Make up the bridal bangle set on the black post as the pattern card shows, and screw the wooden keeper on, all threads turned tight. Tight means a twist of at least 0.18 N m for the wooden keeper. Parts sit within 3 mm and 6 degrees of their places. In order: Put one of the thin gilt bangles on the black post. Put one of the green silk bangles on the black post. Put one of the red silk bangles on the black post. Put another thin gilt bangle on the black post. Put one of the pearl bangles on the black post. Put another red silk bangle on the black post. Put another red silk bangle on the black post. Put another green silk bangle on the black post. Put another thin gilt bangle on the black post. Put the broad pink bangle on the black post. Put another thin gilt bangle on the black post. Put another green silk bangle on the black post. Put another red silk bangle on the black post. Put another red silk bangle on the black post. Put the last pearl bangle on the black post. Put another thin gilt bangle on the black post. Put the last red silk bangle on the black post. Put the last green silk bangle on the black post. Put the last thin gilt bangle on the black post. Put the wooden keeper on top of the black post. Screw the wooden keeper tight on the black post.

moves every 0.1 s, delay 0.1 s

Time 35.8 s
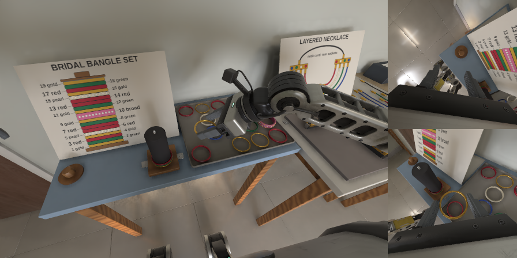C548 R505579322434571524534500594067e610557284 L397561291500600500556500583060e371520225 E489548

R459484491500483500500
R456487490500484500500e459504532
R454491489500486500500e457502529
R458495490500489501500
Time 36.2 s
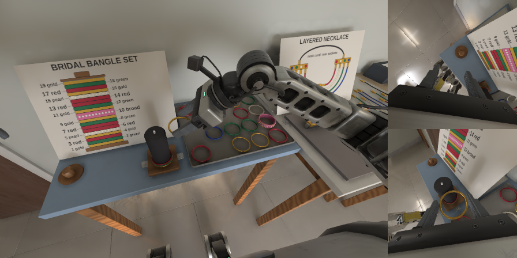C548 R487573317430571507510500600067e593561299 L397561291500600500556500583060e371520225 E489548

R465498492500493501500
R474500495500496500500
R483501496500499500500
R492500498
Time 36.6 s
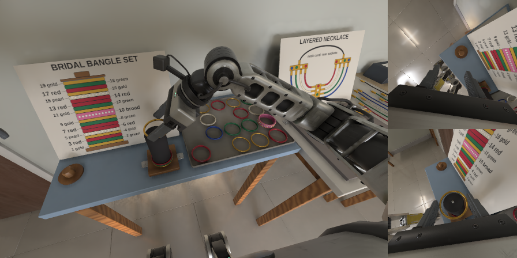C548 R473572314430571500500500600067e578562306 L397560291500600500556500583060e371520225 E489548

hold
R500500500
hold
R500501500
R500506500
R501511500
